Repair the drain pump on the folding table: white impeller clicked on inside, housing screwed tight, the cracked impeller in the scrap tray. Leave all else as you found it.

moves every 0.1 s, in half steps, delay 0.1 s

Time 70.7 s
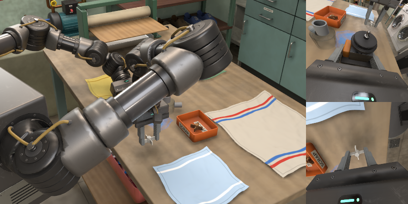C532 R495673472500600500414500449041e523575425 L486675514545541421413500451072e391620555

R483434567500464500500
R481442574500462500500
R478450579500460500500e436466547
R478460585500460500500
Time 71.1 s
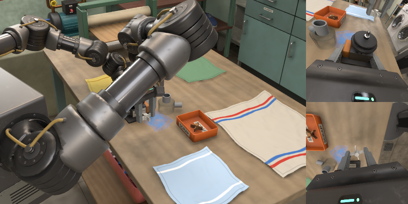C532 R491659484500600500427500431041e514567431 L486675514545541421413500451072e391620555

R477472589500460500500
R476484592500462500500
R477492589502464499500
R480498576502470499500
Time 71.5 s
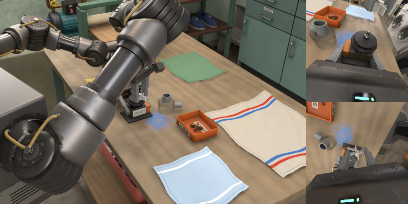C532 R487653502500600499449499414041e499564443 L486675514545541421413500451072e391620555

R487504556502476499500
R492514531
R499524513500494500500
hold
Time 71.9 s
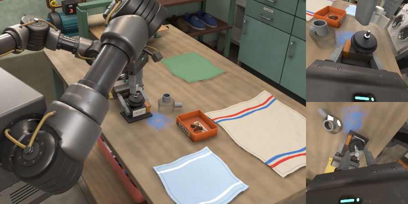C532 R483654514500600500464500407041e489567452 L486675514545541421413500451072e391620555

R502508499
hold
hold
hold
